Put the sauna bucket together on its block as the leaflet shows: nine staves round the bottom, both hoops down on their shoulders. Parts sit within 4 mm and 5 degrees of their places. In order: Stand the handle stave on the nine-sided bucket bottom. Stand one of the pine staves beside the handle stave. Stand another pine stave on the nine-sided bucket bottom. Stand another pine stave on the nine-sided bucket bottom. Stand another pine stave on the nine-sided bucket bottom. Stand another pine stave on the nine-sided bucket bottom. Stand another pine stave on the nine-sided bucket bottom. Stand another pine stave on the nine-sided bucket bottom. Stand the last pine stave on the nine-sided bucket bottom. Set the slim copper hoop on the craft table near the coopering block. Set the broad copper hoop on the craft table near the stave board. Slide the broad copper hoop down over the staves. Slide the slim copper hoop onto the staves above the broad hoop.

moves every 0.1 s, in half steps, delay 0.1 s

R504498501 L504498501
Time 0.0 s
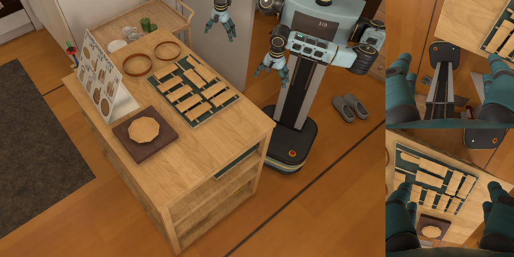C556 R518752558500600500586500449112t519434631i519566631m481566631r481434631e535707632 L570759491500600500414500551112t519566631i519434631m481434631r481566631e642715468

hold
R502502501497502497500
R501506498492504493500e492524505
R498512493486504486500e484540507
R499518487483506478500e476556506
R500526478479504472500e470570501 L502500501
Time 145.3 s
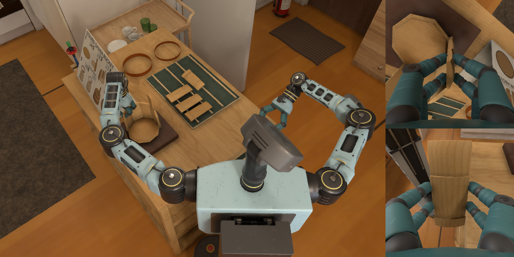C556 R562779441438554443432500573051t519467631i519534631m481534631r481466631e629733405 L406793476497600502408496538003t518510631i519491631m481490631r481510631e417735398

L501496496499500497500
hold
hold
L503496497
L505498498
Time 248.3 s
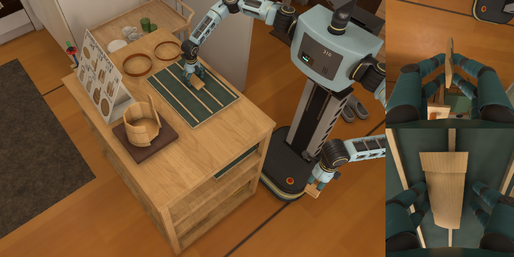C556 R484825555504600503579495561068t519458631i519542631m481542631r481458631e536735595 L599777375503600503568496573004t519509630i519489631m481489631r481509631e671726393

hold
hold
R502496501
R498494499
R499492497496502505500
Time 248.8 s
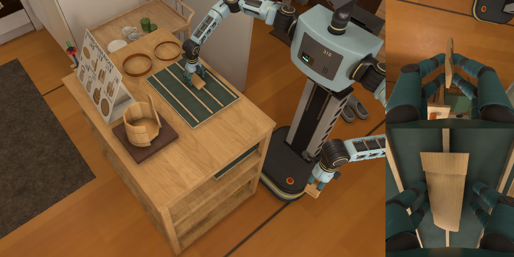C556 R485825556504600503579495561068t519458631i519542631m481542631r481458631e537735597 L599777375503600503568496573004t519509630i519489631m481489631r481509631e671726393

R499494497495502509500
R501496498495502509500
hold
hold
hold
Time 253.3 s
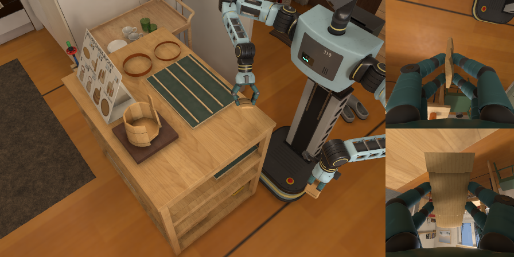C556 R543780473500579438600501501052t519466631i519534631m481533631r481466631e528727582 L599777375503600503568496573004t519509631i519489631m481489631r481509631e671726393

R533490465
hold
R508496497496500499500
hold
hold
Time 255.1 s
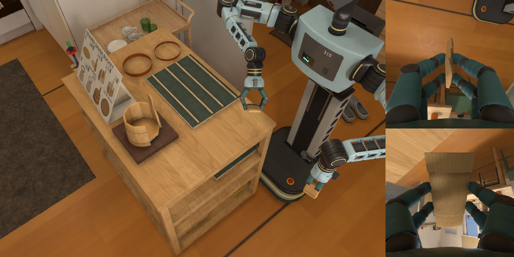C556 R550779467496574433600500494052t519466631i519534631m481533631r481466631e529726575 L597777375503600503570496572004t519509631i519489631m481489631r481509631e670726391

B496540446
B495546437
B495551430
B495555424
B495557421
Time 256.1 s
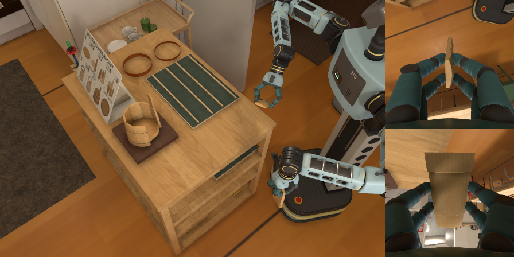C556 R564778472465574443585500448052t519466631i519534631m481533631r481466631e595726578 L562777369504600502595496531004t519509631i519489631m481489631r481509631e634726349

B496535452
B497526463
B498518475
B499509488
hold
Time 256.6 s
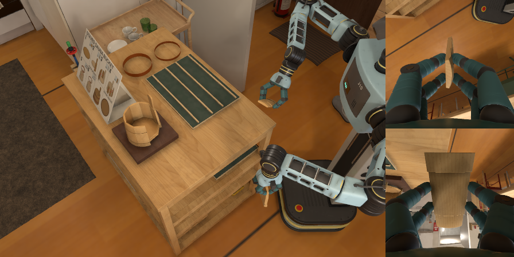C556 R568779472456574449576500434052t519466631i519534631m481533631r481466631e617726572 L550777371504600501599496515004t519509631i519489631m481489631r481509631e618726340

hold
hold
hold
hold
hold
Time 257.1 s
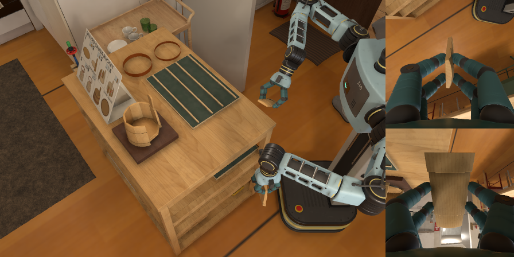C556 R568779473456574449575500434052t519466631i519534631m481533631r481466631e618726572 L550777371504600501599496514004t519509631i519489631m481489631r481509631e617726339

hold
hold
B500501499
B502504493
B506510482
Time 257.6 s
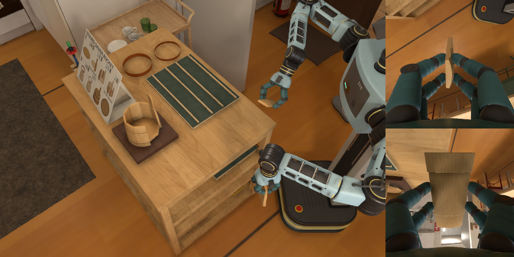C556 R568779472456574449575500434052t519466631i519534631m481533631r481466631e618726572 L550777371504600501599496514004t519509631i519489631m481489631r481509631e617726339

B510517471
B514523462
B517528453
B520532444
B522536436
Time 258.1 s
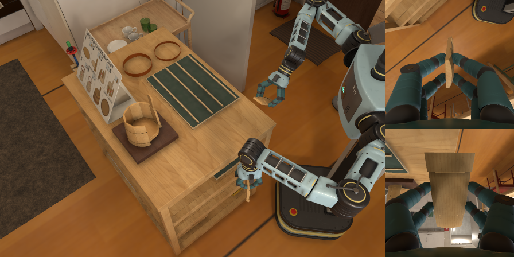C556 R564779475449574456566500425052t519466631i519534631m481533631r481466631e625726568 L532777377504600500600496501004t519509631i519489631m481489631r481509631e598726337

B525540430
B527543425
B529545421
B530547418
B531547417
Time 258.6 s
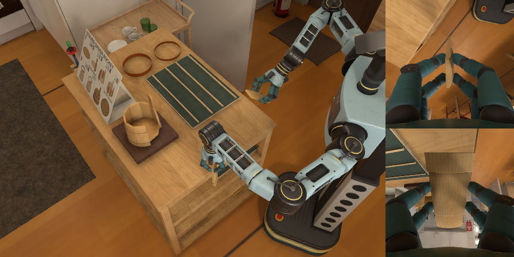C556 R558778483439574471543500410052t519466631i519534631m481533631r481466631e640726556 L501777397504600499597496474004t519509631i519489631m481489631r481509631e555726340

B531547417
B530545419
B528544423
B526541428
B524538433
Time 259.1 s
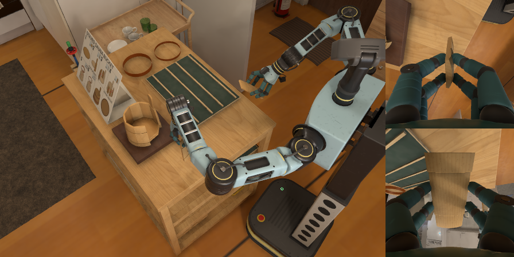C556 R552779493433574490515500401052t519466631i519534631m481533631r481466631e653726539 L473777427504600498585495447004t519509631i519489631m481489631r481509631e508726358

B522534440
B518530448
B515525457
B511520466
B508514477
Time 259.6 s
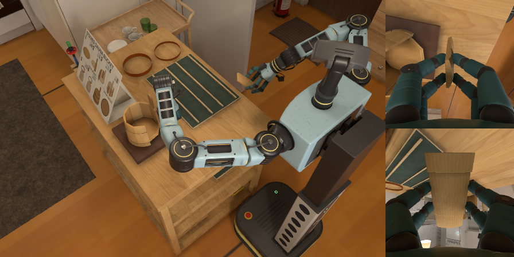C556 R550779500433574503495500400052t519466631i519534631m481533631r481466631e659726525 L460777452503600497573495432004t519509631i519489631m481489631r481509631e479726377

B504507488
hold
hold
hold
hold
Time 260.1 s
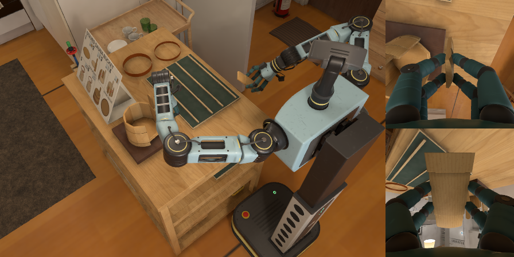C556 R551778501433574505492500400052t519466631i519534631m481533631r481466631e660726521 L459777456503600497571496429004t519509631i519489631m481489631r481509631e474726382

hold
L490506494
L479512488
L459524480500498500500
L441534475500496500500
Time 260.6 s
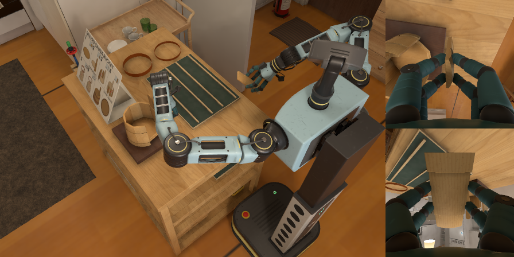C556 R551779501433574505492500400052t519466631i519534631m481533631r481466631e660726522 L456778455503600497571495429004t519509631i519489631m481489631r481509631e474726382

L424546475
L417552481502496501500
L425550499
L443544514
L464536520
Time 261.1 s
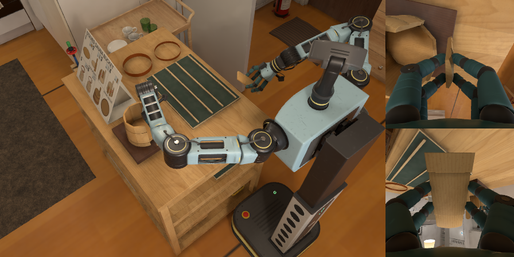C556 R551779501433574505492500400052t519466631i519534631m481533631r481466631e660726522 L442787452504600497572495431004t519509631i519489631m481489631r481509631e473729383

L480528518
L491518512
hold
hold
Lr500476486
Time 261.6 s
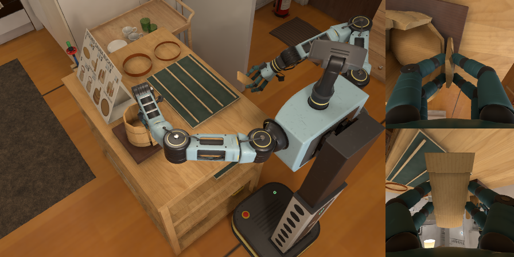C556 R551779501433574505492500400052t519466631i519534631m481533631r481466631e660726521 L438792455504600498572496431004t519509631i519489631m481489631r481509631e473731389

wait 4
L504496500
hold
hold
hold
L500502500
L497504503500502500500
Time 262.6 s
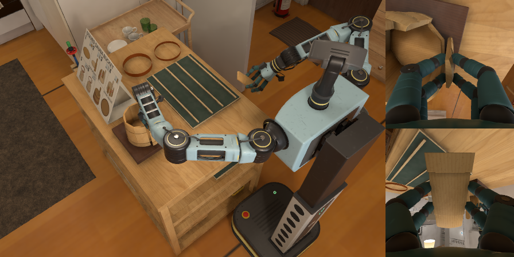C556 R551779501433574505492500400052t519466631i519534631m481533631r481466631e660726521 L438792455503600498572496431004t519509631i519489631m481489631r481509631e473731389

L496508505500504500500
L498506506
L499504502
L500502500502502501500
hold
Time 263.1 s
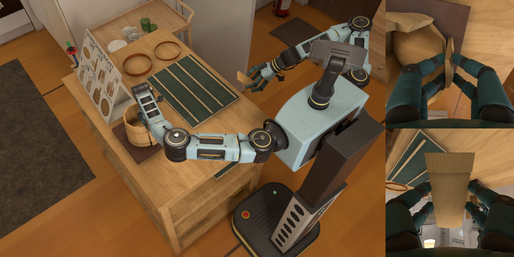C556 R551778501433574505492500400052t519466631i519534631m481533631r481466631e660726522 L437793456504600498571496430004t519509631i519489631m481489631r481509631e473731390

hold
hold
L503498499501500503500
L503496499
L500496500
L497496501
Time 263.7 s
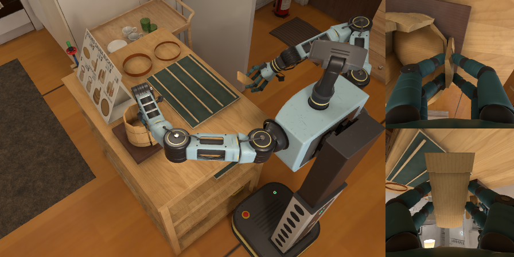C556 R551779501433574505492500400052t519466631i519534631m481533631r481466631e660726522 L437793456503600499571497429004t519509631i519489631m481489631r481509631e473731390

L496496500502498501500
L496496500
L496498500
hold
L498500499
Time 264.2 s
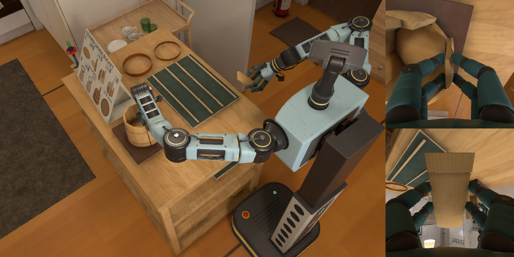C556 R551779501433574505492500400052t519466631i519534631m481533631r481466631e660726521 L436793456502600499571498430004t519509631i519489631m481489631r481509631e473731390

hold
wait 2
Lt500489495i500518491m500518491r500482490
Lt500496499i500506498m500506498r500494498
Lt500501500i500499500m500499500r500501500
Lt500503500i500497500m500497500r500503500
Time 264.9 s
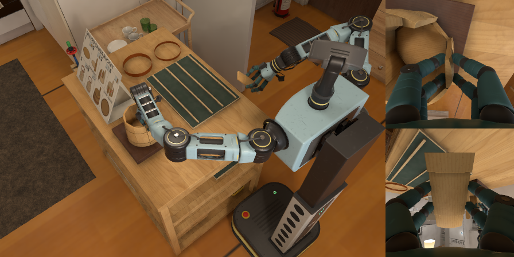C556 R551779501433574505492500400052t519466631i519534631m481533631r481466631e660726521 L435793456502600499571498430005t519510631i519488631m481489631r481510631e473731390

Lt500505500i500495500m500495500r500505500
Lt500518499i500483499m500483499r500518499
Lt500524500i500478500m500477500r500524500
Lt500519500i500483500m500482500r500519500
hold
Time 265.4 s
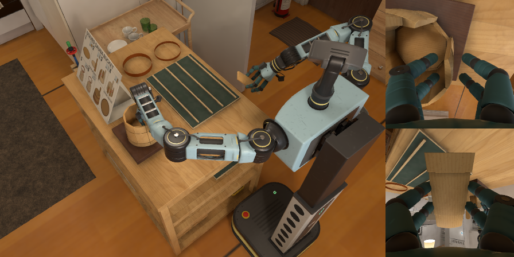C556 R551779501433574505492500400052t519466631i519534631m481533631r481466631e660726521 L435793456502600499571498430043t519530631i519471631m481471631r481528631e473731390

hold
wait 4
L503496499
L503482499
L503462499
L503436499
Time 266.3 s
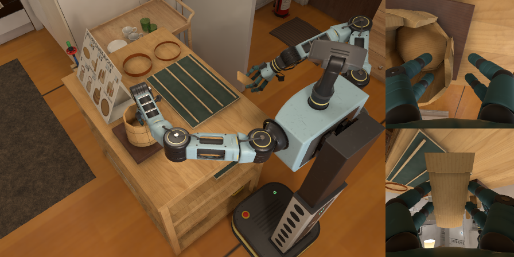C556 R551779501433574505492500400052t519466631i519534631m481533631r481466631e660726521 L435792456502600499571498430054t519535631i519466631m481465631r481534631e473731390

L506420500501496503500
L517428506502482505500
L532446512503468508500
L542466518503456508500e502484490
L547478518503452508500e502486490
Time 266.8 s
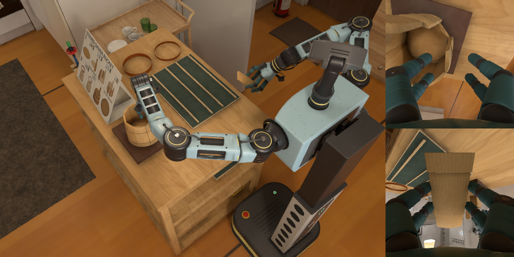C556 R551779501433574505492500400052t519466631i519534631m481533631r481466631e660726521 L438779458499600501578501438054t519535631i519466631m481465631r481535631e473728389

L548484519503450508500e501488496
L548488519505450510500e501492496
L548488521505448510500e501492503
L548488521502448511500
L548488521500448511500
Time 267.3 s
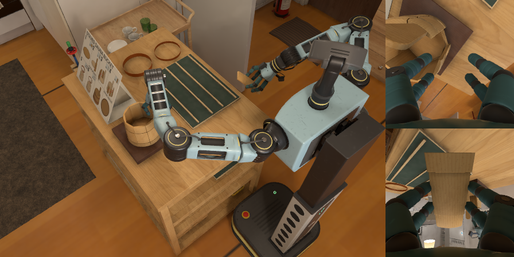C556 R551779501433574505492500400052t519466631i519534631m481533631r481466631e660726522 L446777462492600502594508468054t519535631i519466631m481465631r481535631e473725387

L548488521500450511500
L548490521500450511500
L550488521500450511500
L548488519498448510500
L550488521498448510500
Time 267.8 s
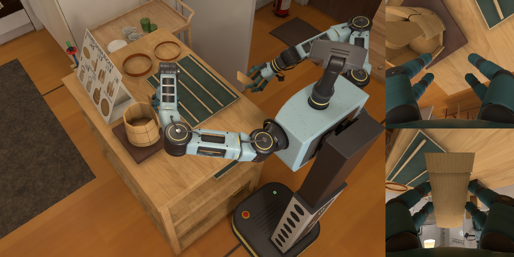C556 R551779501433574505492500400052t519466631i519534631m481533631r481466631e660726522 L455775466484599497599516502054t519535631i519466631m481465631r481535631e474723391

L548488521496448509500
L548488521496450511500
L548488521494450510500
L548488521494450510500
L547490522495448509500
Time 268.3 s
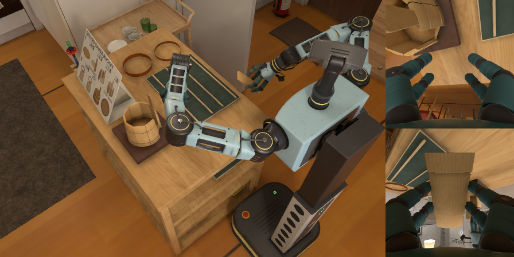C556 R551779501433574505492500400052t519466631i519534631m481533631r481466631e660726522 L464772471480597488591523536054t519535631i519466631m481465631r481535631e475721399

L547490522495448509500e520484559
L548490521493448508500
L546488520493450508500
L546488520491450507500e529478558
L546488520491450507500e534468561
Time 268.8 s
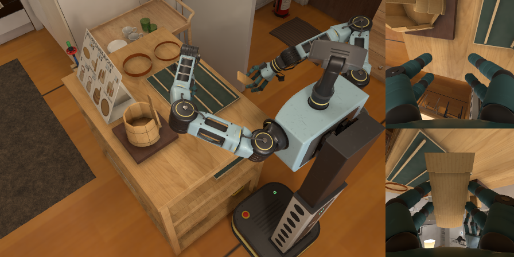C556 R551779501433574505492500400052t519466631i519534631m481533631r481466631e660726522 L473770475481595476571530563054t519535631i519466631m481465631r481535631e478719410

L545488522491450507500e539464560
L545488522492450505500e542468559
L545488522490450505500e544474558
L546488520490448505500e541486554
L544488519490448503500e537496553
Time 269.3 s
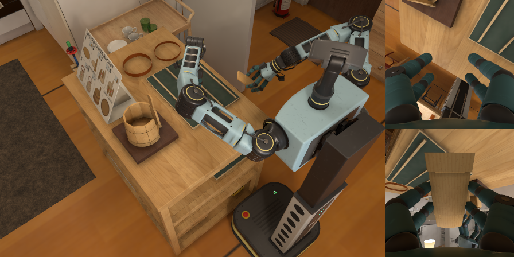C556 R551779501433574505492500400052t519466631i519534631m481533631r481466631e660726522 L482768480488592464544538581054t519535631i519466631m481465631r481535631e485713422

L544488519490448503500e536504550
L544490519489450500500e540500547
L544490519489450500500e540502547
L544488519489450500500e538506545
L544488519489450500500
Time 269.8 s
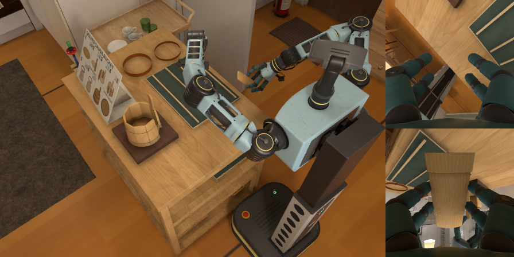C556 R551779501433574505492500400052t519466631i519534631m481533631r481466631e660726521 L491766484501589455513545588054t519535631i519466631m481465631r481535631e493712431

L544490519490448498500
L542490518490448498500
L542490518489448496500e533514532
L543490517489450496500e532508529
L543488517491450495500e527502525
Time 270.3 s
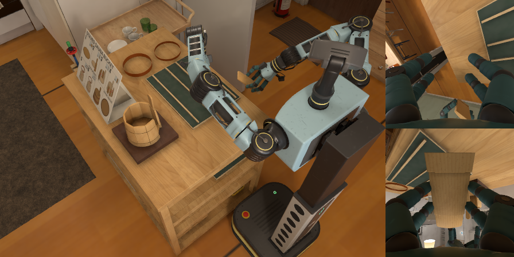C556 R551779501433574505492500400052t519466631i519534631m481533631r481466631e660726521 L500764488519585451483552584054t519535631i519466631m481465631r481535631e498714438

L543488517491450495500
L543488517492448493500
L543490517492448493500
L543490517492448493500
L543490517493448491500
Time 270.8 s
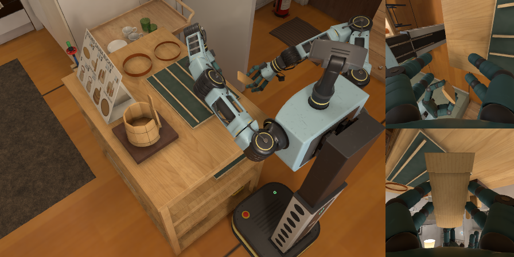C556 R551779501433574505492500400052t519466631i519534631m481533631r481466631e660726521 L509762493539581457458558570054t519535631i519466631m481465631r481535631e502715441

L544490515494450489500
L542490514494450489500
L542492514496448488500
L542494512496448488500
L541496511498448489500
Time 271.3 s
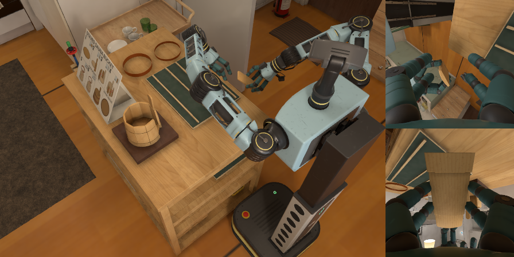C556 R551779501433574505492500400052t519466631i519534631m481533631r481466631e660726521 L518760497557577470441563550054t519535631i519466631m481465631r481535631e498715438

L541496510498448489500
L539500509498448489500
L539504509498448489500
L540510507498448489500
L538514506499450487500
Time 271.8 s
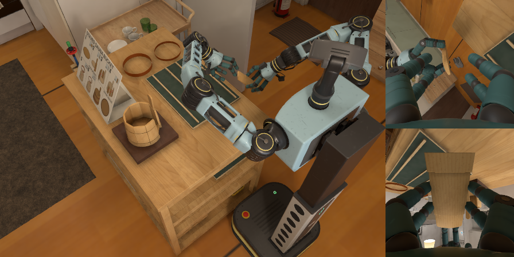C556 R551779501433574505492500400052t519466631i519534631m481533631r481466631e660726521 L526761500569572491432569525054t519535631i519466631m481465631r481535631e491713430

L535516503500454489500
L528518500500460489500
L520512497500472494500
L510506495501484496500
hold
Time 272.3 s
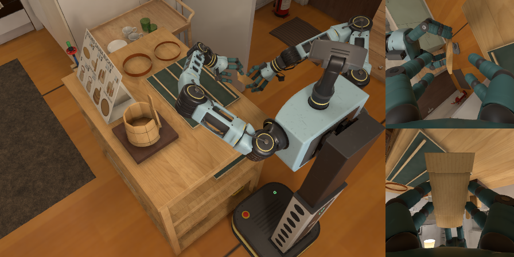C556 R551779501433574505492500400052t519466631i519534631m481533631r481466631e660726521 L532764502574567510432574506054t519535631i519466631m481465631r481535631e485712421

hold
L501500498
hold
L503502497t500495500i500505500m500505500r500495500
L512510496500504500500
L523522496500506500500t500495500i500505500m500505500r500495500
L533530498t500495500i500505500m500505500r500495500
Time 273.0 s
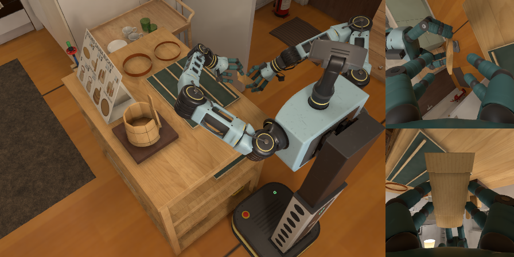C556 R551779501433574505492500400052t519466631i519534631m481533631r481466631e660726521 L532764502574567511433574505048t519532631i519468631m481468631r481532631e485712420

L535532498t500495500i500505500m500505500r500495500
L530524501t500495500i500505500m500505500r500495500
L520516499t500495500i500505500m500505500r500495500
Lt500495500i500505500m500505500r500495500
Lt500495500i500505500m500505500r500495500
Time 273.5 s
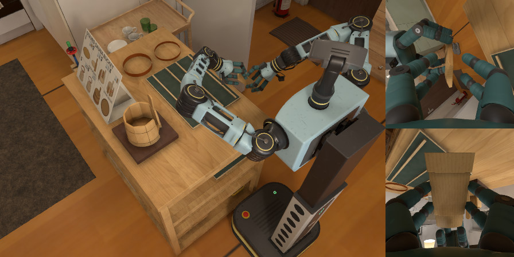C556 R551779501433574505492500400052t519466631i519534631m481533631r481466631e660726521 L538769502574567510433574507034t519525631i519475631m481474631r481525631e486714423

Lt500495500i500505500m500505500r500495500
Lt500495500i500505500m500505500r500495500
Lt500495500i500505500m500505500r500495500
Lt500495500i500505500m500505500r500495500
Lt500495500i500505500m500505500r500495500
